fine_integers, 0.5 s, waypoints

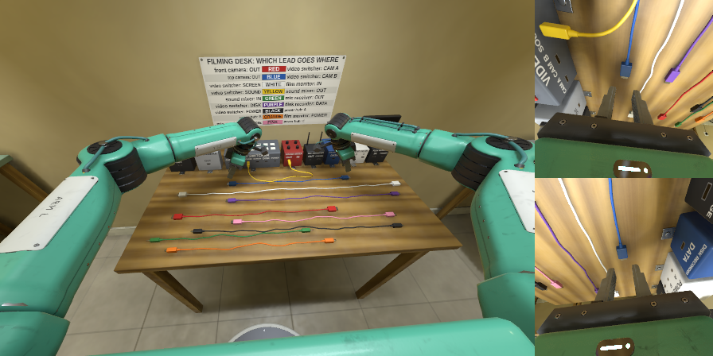R 704 -384 74, 1 -43 -91, 100 3 0, 28. L 699 105 73, 2 42 -91, -100 3 0, 28. Base. Head -4 43. Camera 140 -7 561, 73 -5 -69, -7 -100 0
70439,-38444,7398,19426,20097,-4365,2784,69873,10458,7304,-19465,20094,4219,2779,0,0,0,-704,7507

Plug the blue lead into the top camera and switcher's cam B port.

70498,-39362,1904,19796,19801,-4459,2784,70082,10115,1903,-19937,19758,4433,2779,15,-1,1,-706,7506
